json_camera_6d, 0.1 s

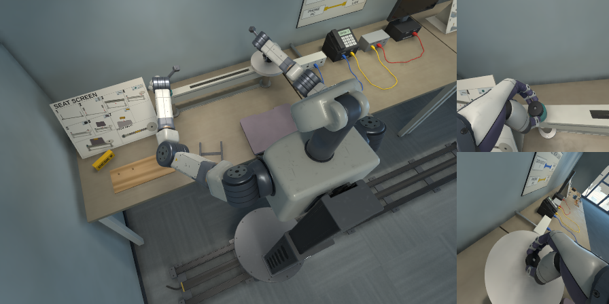R 218 -514 1429, -9 32 94, 84 -49 24, 24, tips 12 29 123, 25 64 125, 7 73 126, -10 43 56, -22 42 51. L -311 -313 1312, 19 22 96, 73 62 -29, 27, tips 11 -24 124, 24 -67 125, 7 -66 124, -10 -43 56, -22 -42 51. Base. Camera 1962, 1 -49 -87
{"right": {"position": [0.218, -0.514, 1.429], "rotation": [-0.537, -0.814, 0.223, 0.839, -0.487, 0.242], "gripper": 0.024, "thumb": [0.012, 0.029, 0.123], "index": [0.025, 0.064, 0.125], "middle": [0.007, 0.073, 0.126], "ring": [-0.010, 0.043, 0.056], "little": [-0.022, 0.042, 0.051]}, "left": {"position": [-0.311, -0.313, 1.312], "rotation": [0.654, -0.755, 0.045, 0.733, 0.617, -0.286], "gripper": 0.027, "thumb": [0.011, -0.024, 0.124], "index": [0.024, -0.067, 0.125], "middle": [0.007, -0.066, 0.124], "ring": [-0.010, -0.043, 0.056], "little": [-0.022, -0.042, 0.051]}, "base": [0.000, 0.000, 0.000]}

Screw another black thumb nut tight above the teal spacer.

{"right": {"position": [0.219, -0.513, 1.428], "rotation": [-0.537, -0.814, 0.223, 0.839, -0.487, 0.242], "gripper": 0.009, "thumb": [0.018, 0.053, 0.114], "index": [0.022, 0.054, 0.122], "middle": [0.006, 0.055, 0.120], "ring": [-0.010, 0.043, 0.056], "little": [-0.021, 0.042, 0.051]}, "left": {"position": [-0.310, -0.312, 1.311], "rotation": [0.655, -0.754, 0.043, 0.732, 0.620, -0.283], "gripper": 0.013, "thumb": [0.015, -0.054, 0.113], "index": [0.022, -0.055, 0.121], "middle": [0.006, -0.057, 0.122], "ring": [-0.011, -0.042, 0.057], "little": [-0.022, -0.042, 0.051]}, "base": [0.000, 0.000, -0.001]}
